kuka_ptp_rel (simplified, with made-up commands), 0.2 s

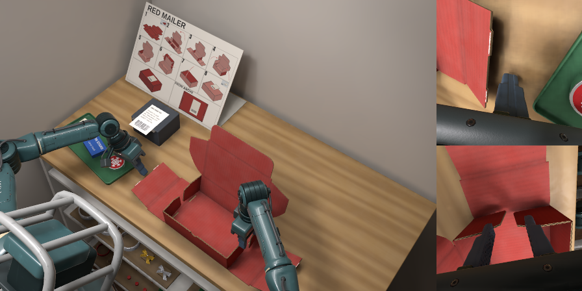R joints 91 28 -85 82 90 -95 -38, 526 -130 863, 0 0 -100, -100 -2 0, 44. L joints 84 59 -90 83 107 -66 17, 541 291 802, 17 -42 -89, 8 91 -41, 0. Torso joints 261. Base. Camera -123 -514 2141, 51 39 -76, 62 -78 1

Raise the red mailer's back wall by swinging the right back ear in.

R: PTP_REL {A1 -0.22, A2 0.32, A3 0.03, A4 0.47, A5 -0.07, A6 0.27, A7 0.21}
R: GRIP(30.8)
L: PTP_REL {A1 -1.16, A2 -0.42, A3 1.51, A4 -1.27, A5 3.18, A6 0.19, A7 -2.59}
L: GRIP(15.0)
